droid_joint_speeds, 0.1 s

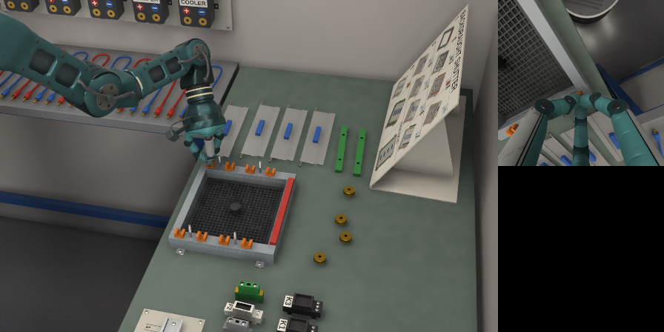R joints -14 31 54 -34 -106 -60, 506 49 54, 1 1 -100, 33 94 1, 0, tips 0 -7 152, 5 3 150, -7 4 153. Torso joints 829. Base. Camera -48 -961 1022, 42 63 -66, 82 -58 -4

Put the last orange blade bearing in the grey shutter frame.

[-0.05, -0.13, 0.58, -0.05, -0.39, -0.20, 1.00, 0.000, 0.000, 0.000, 0.000, 0.000, 0.000, 0.000, 0.000, 0.000, 0.001, 0.000, 0.000, 0.00]
